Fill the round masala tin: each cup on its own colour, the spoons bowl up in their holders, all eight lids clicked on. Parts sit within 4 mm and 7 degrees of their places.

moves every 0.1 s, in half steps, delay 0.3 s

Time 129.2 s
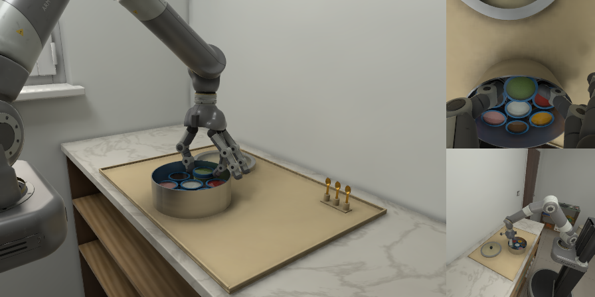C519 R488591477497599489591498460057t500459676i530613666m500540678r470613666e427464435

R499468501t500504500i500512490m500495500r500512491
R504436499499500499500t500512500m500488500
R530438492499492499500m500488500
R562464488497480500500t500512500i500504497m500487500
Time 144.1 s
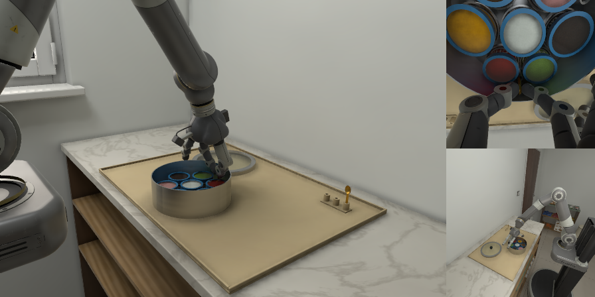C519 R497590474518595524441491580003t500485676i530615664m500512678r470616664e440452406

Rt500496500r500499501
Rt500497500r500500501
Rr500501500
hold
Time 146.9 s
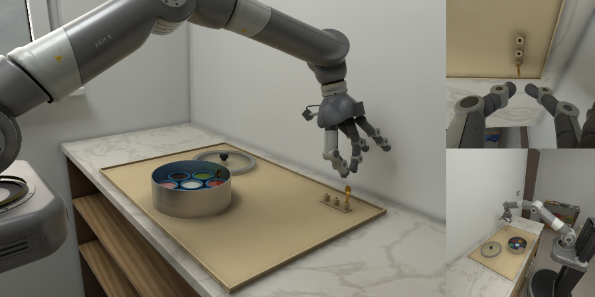C519 R578581450524595482580491560014t500480676i530625657m500518678r470625656e473490427

hold
hold
R500502500
R500514500
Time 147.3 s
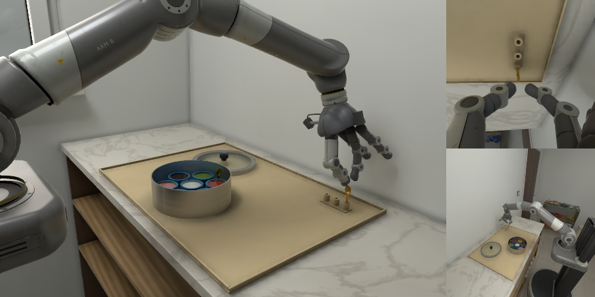C519 R579583450525595482580491560014t500480676i530625657m500518678r470625656e473490427

R499528501
R499532501
R499526501t500504500m500496500
R500514500t500505500m500495500
R500506500m500495500
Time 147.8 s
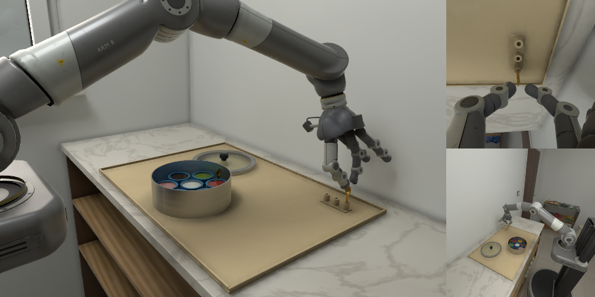C519 R578587450525595482580491560014t500480676i530625657m500518678r470625656e474492428

Rt500505500m500495500
Rt500505500m500495500
Rt500505500m500494500
Rt500501499i500498502m500496498r500498502
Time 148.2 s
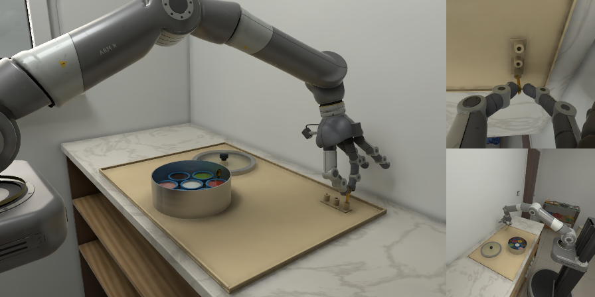C519 R578590450525595482580491560006t500484676i530625657m500513678r470625656e474493428

R500496500i500495504r500495505
R500474500i500495504r500494505
R496446501500504500500i500496503
R474424504500518500500i500496503m500498499r500497502
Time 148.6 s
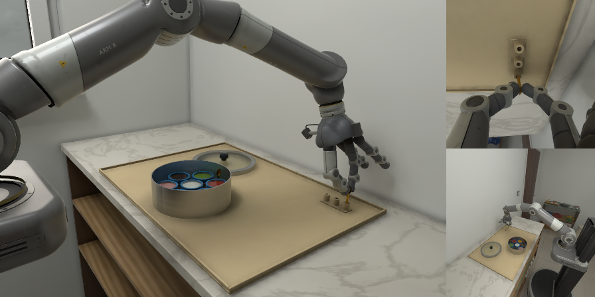C519 R578590450525595482580491560002t500486676i530624658m500511679r470624657e474493428

R447420510500534500500r500497502
R420434516499550501500
R403458521500560503500
R398478522499566501500
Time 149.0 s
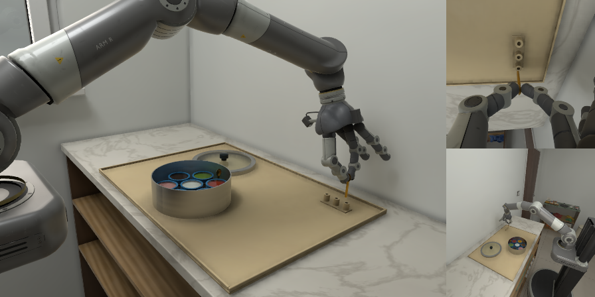C519 R576580451524595481583490555002t500485676i530619662m500511678r470618662e471488428

R400490520499566501500
R403498518499566501500
R407500517500566503500
R408500518500566503500
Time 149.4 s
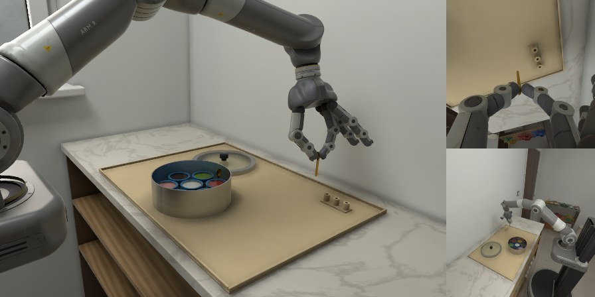C519 R556569454514595473598490515002t500486676i530617663m500511678r470616663e459480433

R410502517500566503500
R411502515500566503500
R413502514500566503500e461490514
R411502515499566501500
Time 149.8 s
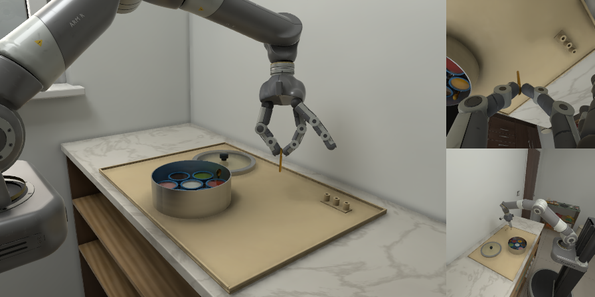C519 R532568458497595470591490460002t500486676i530617663m500511678r470616663e447476438

R410500517499566501500
R411500515500566503500
R410502514500566503500
R406500515500566503500
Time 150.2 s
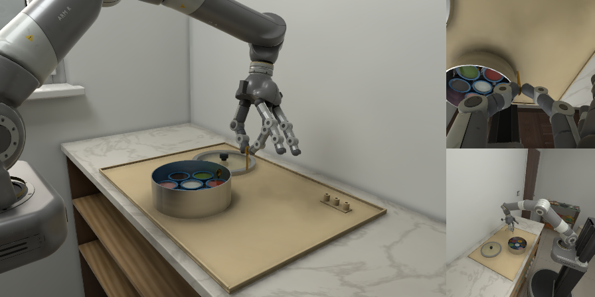C519 R513569462483596475560490421002t500486676i530617663m500511678r470616663e437472439

R399500516500564503500
R394500517500564500500
R392502517500564500500
R393510516500556503500e419474482
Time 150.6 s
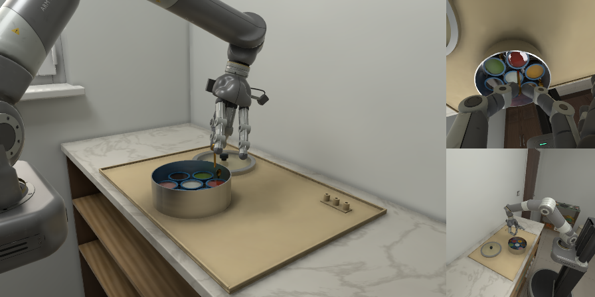C519 R492569465473595488514491401002t500486676i530617663m500511678r470616664e424465437

R406522515500548503500
R441542510499530501500
R476552503499512501500
R496536501
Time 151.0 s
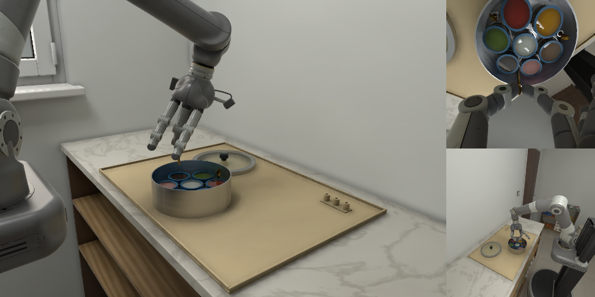C519 R468570469470595501469492405002t500486676i530617663m500511678r470616664e406459433

hold
R501500499
R501500499
R500502500
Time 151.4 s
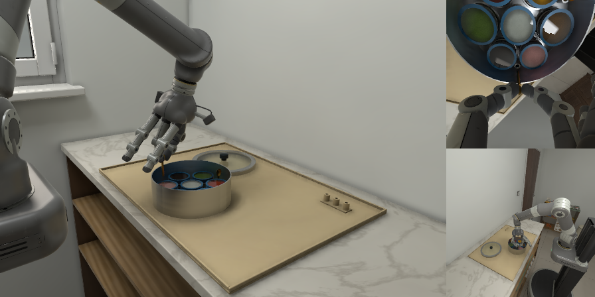C519 R462579470470595504459490409002t500486676i530617663m500511678r470616664e405462436

R500510500
R501520499
R503522500
R501518499
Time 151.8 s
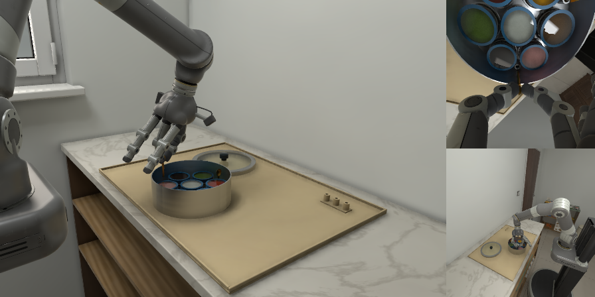C519 R462579470470595504460491409002t500486676i530617663m500511678r470616664e405462437

R499514499501500499500
R500516500
R500520500
R501524499
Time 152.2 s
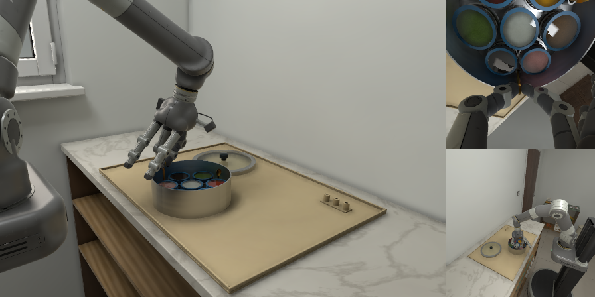C519 R463583470469595504460491409002t500486676i530617663m500511678r470616664e406464439

R500520500
R500512500i500499501m500498499r500499501
R500506500t500501500m500499500r500499500
Rt500499500i500500499m500501500r500500499
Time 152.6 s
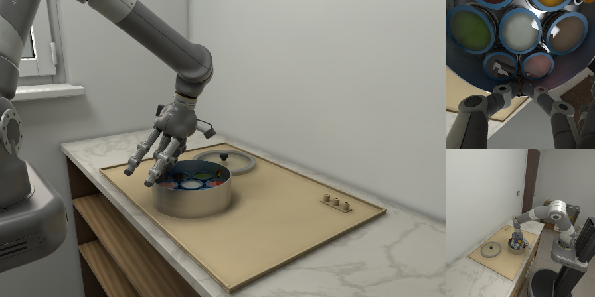C519 R463588470470595504460491409002t500486676i530617663m500511678r470616664e407466441

Rt500498500i500501499m500502500r500501499
Rt500496500i500501499m500504500
Rt500496500m500504500
Ri500503498m500504500r500503498
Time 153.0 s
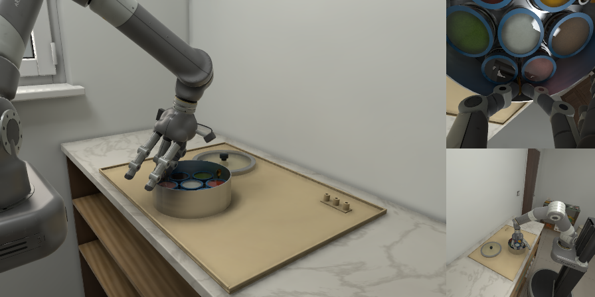C519 R463590470470595504460491409003t500485676i530616664m500512678r470615664e407467442

Ri500506496r500506496
Ri500506495r500506496
Ri500504497r500504497
Rr500502498
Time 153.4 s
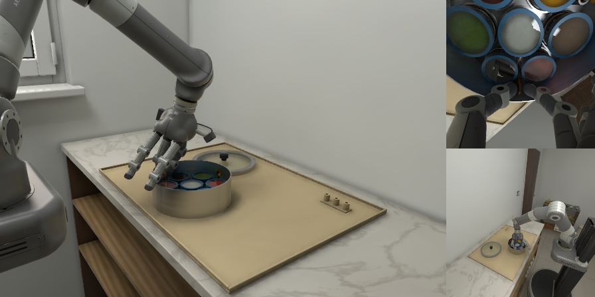C519 R463590470470595504460491409012t500481676i530619662m500516678r470618662e407467442

Ri500504496
Ri500503497
R500494500t500496500i500503497m500504500r500503497
R501464501t500488500m500512500
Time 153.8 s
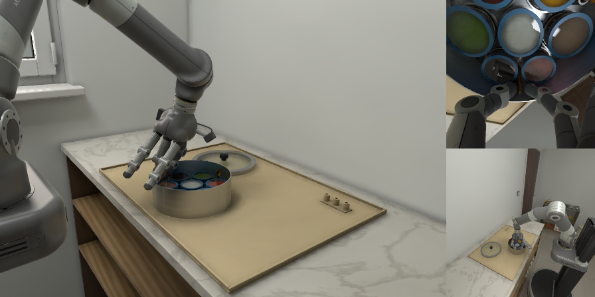C519 R463589470470595504460491409013t500481676i530622659m500517678r470623658e407467442

R507436507t500486500i500504496m500514500
R524438535499500496500
R548458568498500491500
R562480592496498490500i500503497
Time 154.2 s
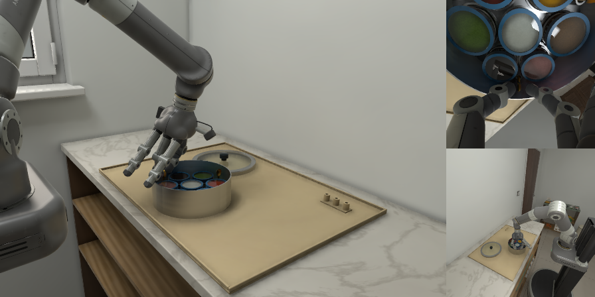C519 R463584471470595504459491409026t500475676i530622659m500524678r470622659e406463438

R570494601496498487500
R573500604498500483500i500503497
R573502604500500482500
R573504604500498482500
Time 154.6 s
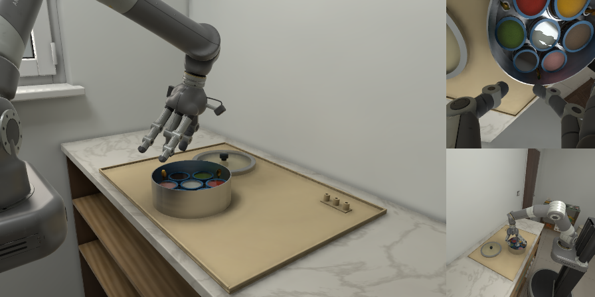C519 R472576484475597502460492409042t500467676i530622660m500532678r470622659e408468443

R571508603498498483500
R565522595499500484500i500503497
R561536588501500486500
R549552566503500489500
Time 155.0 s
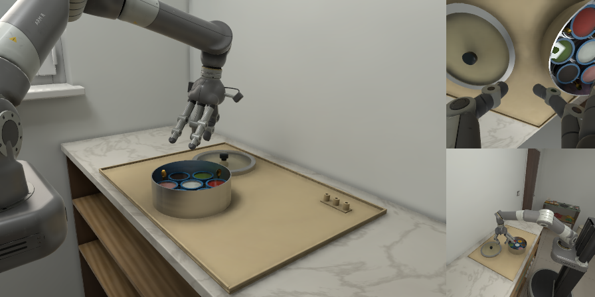C519 R488576507488599499460495409042t500466676i530621660m500532678r470622659e416483455

R532566541503500492500i500503497
R516552521
R504522507i500503497
Ri500503497
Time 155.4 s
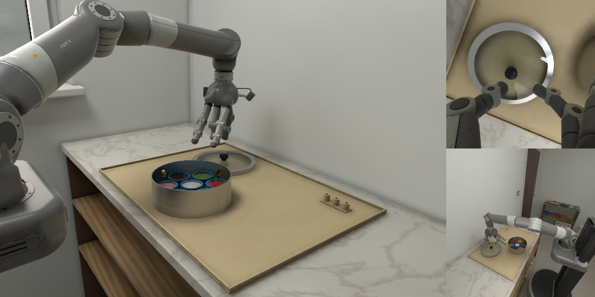C519 R502585526498600497459497409042t500466676i530620661m500532678r470622659e431505463

Ri500503497
Ri500507494
R503510500
R501522499i500507493
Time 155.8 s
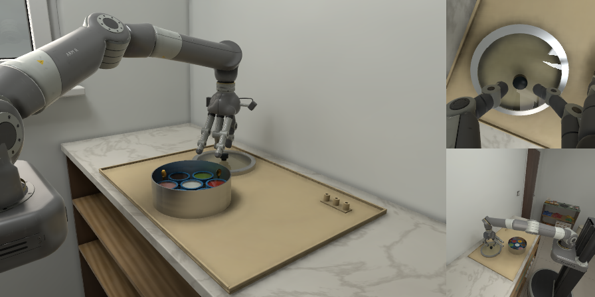C519 R503590528499600498459498409042t500466676i530618663m500532678r470622659e431507463

R500530500i500503497
R500528500t500502500m500498500r500503498
R500518500t500510500m500489500
R501508499t500512500m500487500
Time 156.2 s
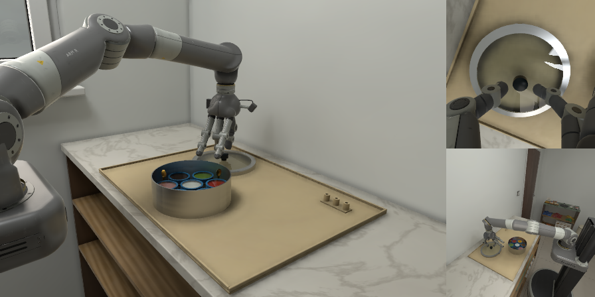C519 R503592528499600499459498409042t500466676i530624658m500532678r470622659e431508464

R500502500t500512500m500487500
Rt500501500m500497499
Rt500503498i500501499m500493496r500497503
Rt500506497i500496503m500489495r500493506
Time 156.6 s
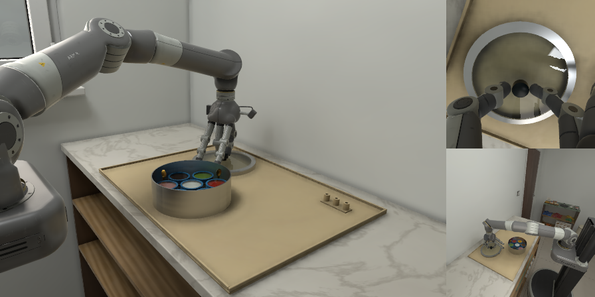C519 R503597528499600499459499409026t500474676i530622660m500523679r470624657e431510464

Ri500493506m500488495r500493506
R499480499t500508498i500492506m500487496r500492506
R499450496i500495504r500492506
R494422478i500496503r500492506e478454490
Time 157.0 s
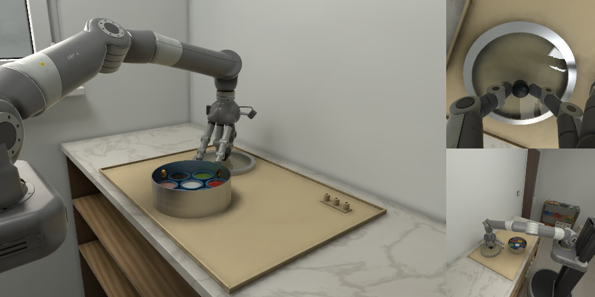C519 R503597528499600499459499409025t500475676i530617664m500523678r470620661e431510464

R485404454i500496503r500492505e458430484
R474414429t500508497i500497502r500492505
R468438411r500492505
R464462398r500492505
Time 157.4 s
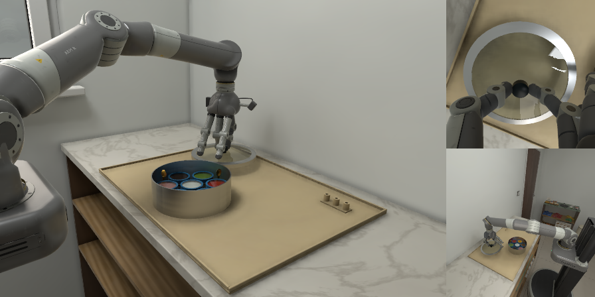C519 R502585525500600499459499409025t500474676i530611669m500522678r470611668e426499462

R460478388
R459488380
R458496379
R459500380
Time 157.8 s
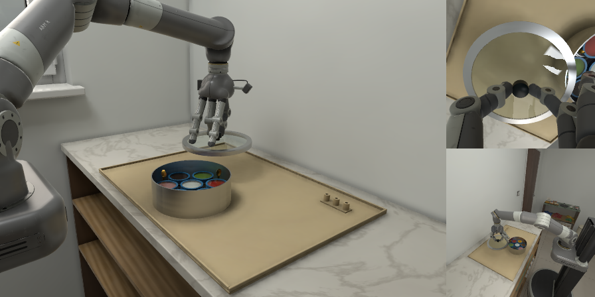C519 R496573508500600500459500409024t500475676i530606672m500522678r470602673e415484456

R459500380
R463508393
R470522416
R481524447
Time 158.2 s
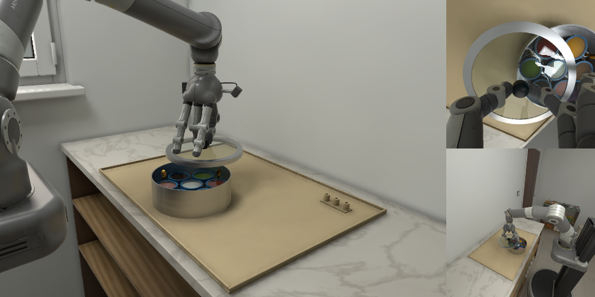C519 R486572478500600500459500409024t500475676i530606672m500523678r470599675e401465440

R493510477
hold
hold
R500500500
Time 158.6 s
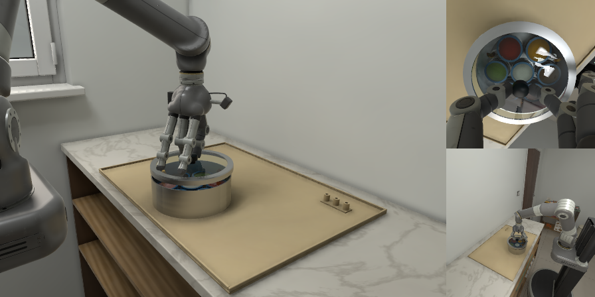C519 R481576462499600500459499409024t500475676i530606672m500523678r470599675e398461435

R500504500
R501512499
R503516500
R503516500
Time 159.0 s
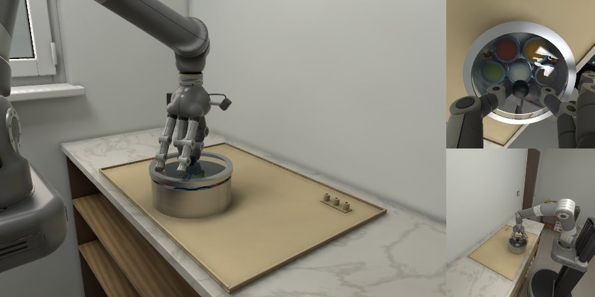C519 R481576462499600499459499409024t500475676i530606672m500523678r470599675e398461435

R500514500
R499512499
R500512500
R500516500
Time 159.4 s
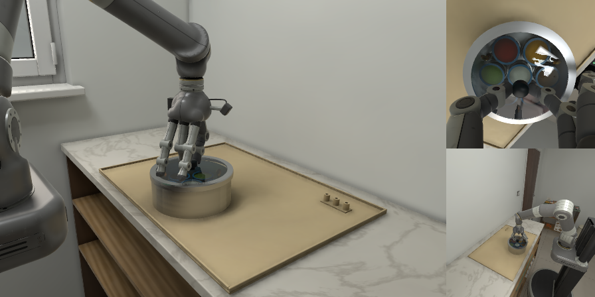C519 R481579462499600499459498409024t500475676i530606672m500523678r470599675e399463437

R500520500
R500524500
R500522500
hold
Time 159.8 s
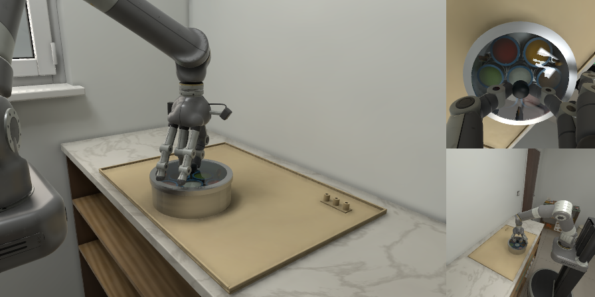C519 R481581462499600499459499409024t500475675i530606672m500523678r470599675e399464438

hold
R499508499t500505499i500502499m500490497
R499498499t500501500i500501500m500496500
R500496500t500499500m500501500
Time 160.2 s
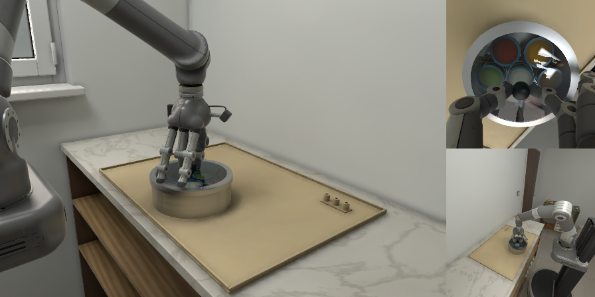C519 R481583462500600499459499409024t500476675i530606672m500523677r470599675e400464439

R500496500t500498500m500502500
Rt500497499m500503499
R500494500t500496500m500504500
R499476499t500488500i500508494m500512500r500512492
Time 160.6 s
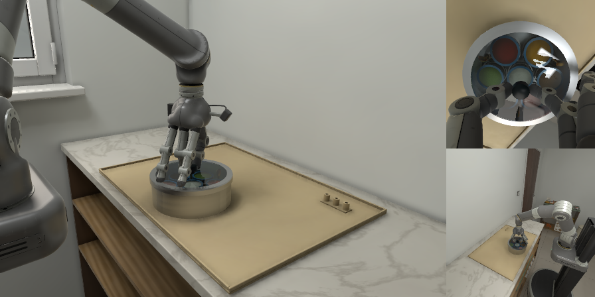C519 R481582462499600499459499409027t500474675i530606672m500525678r470599675e399464438

R499454499t500480501i500507495m500520501r500519488
R499426499t500481501i500513490m500518500r500519487
R497406497i500512491r500513490
R489404491t500493500
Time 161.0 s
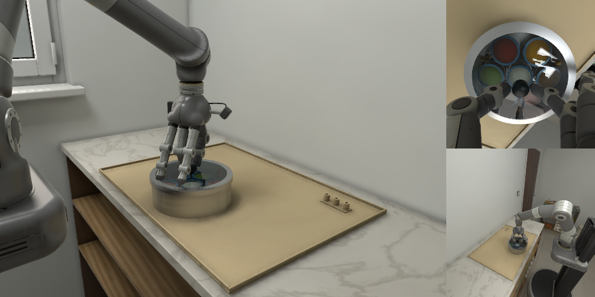C519 R481580462499600499459499409037t500469675i530606671m500530678r470601674e399463437

R480414483m500502500r500505496
R467448473i500505496e468478453
R462482470i500505496r500505496e468486462
R474498480i500505496r500504496e483492478
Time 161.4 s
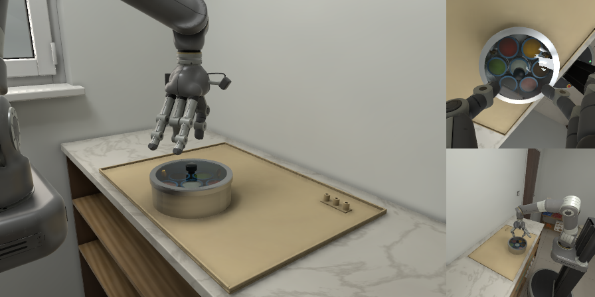C519 R479558461500600499459499409073t500451676i530616665m500547678r470618663e394454423

Ri500505496e496498496
Ri500505496
hold
hold
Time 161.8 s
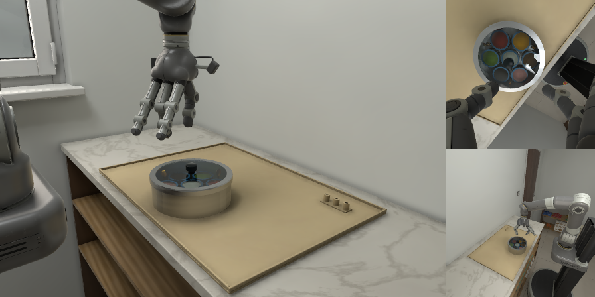C519 R473554456500600499459499409074t500450676i530620661m500548678r470623658e389451417

hold
hold
hold
hold
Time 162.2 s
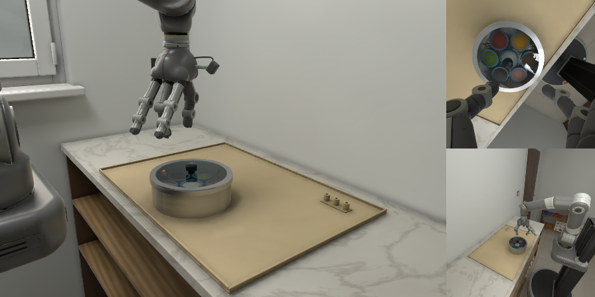C519 R474554456499600499459499409074t500450676i530624657m500548678r470624657e389452418

hold
hold
hold
hold
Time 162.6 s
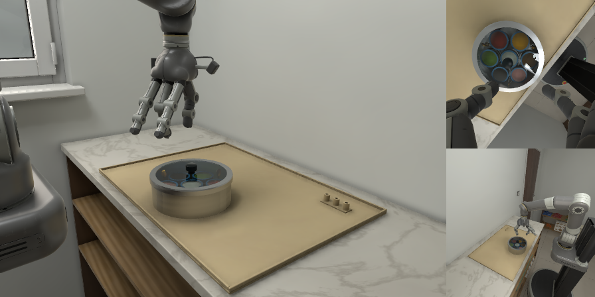C519 R474554456499600499459499409074t500450676i530625657m500548678r470624657e389452418

hold
hold
hold
hold
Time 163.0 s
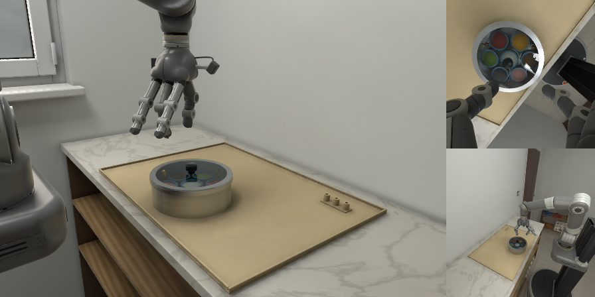C519 R474554456499600499459499409074t500450676i530625657m500548678r470624657e389452418

done
